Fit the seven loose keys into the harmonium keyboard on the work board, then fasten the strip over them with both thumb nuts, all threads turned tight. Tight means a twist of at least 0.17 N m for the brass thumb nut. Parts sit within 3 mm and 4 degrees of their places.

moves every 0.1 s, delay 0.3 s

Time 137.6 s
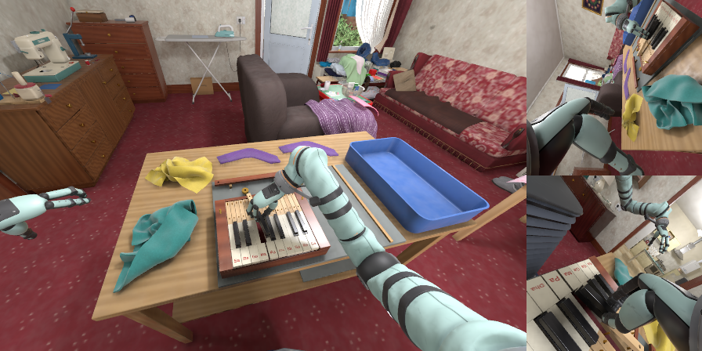C543 R504612326487599500406488468006t511528604i518546606m505548605e571609290 L403584305480587546436524427081t513510603i518411604m503410605e372576205 E488533

R500499499500505499500e496503497
R500498498500504500500
R500498499500504500500
R500498499500503499500
R501498499500502499500
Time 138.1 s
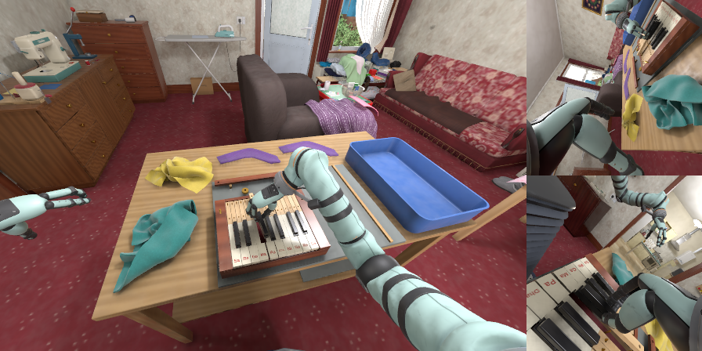C543 R503612326489599501404490476006t511528604i518546606m505548605e570610289 L403584305480587546436524427081t513510603i518411604m503410605e372576205 E488533

hold
R501499499
hold
hold
R501501499500501500500
R501504499500502500500
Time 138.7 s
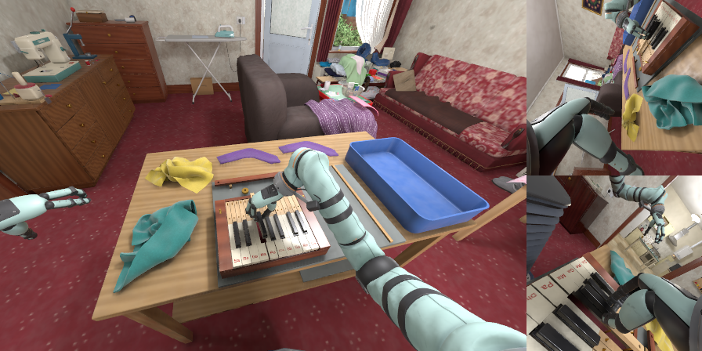C543 R503612326490600501402491480006t511528604i518546606m505548605e570610289 L403584305480587546436524427081t513510603i518411604m503410605e372576205 E488533

R501506499
R501507499
R501504499
hold
hold
R501501500500500501500
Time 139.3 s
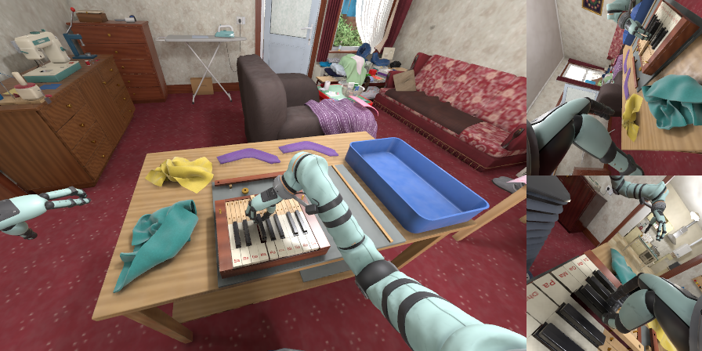C543 R503615326490600501402491482006t511528604i518546606m505548605e570612287 L403584305480587546436524427081t513510603i518411604m503410605e372576205 E488533

R501503500
R502504500
R502503499
R501501499
hold
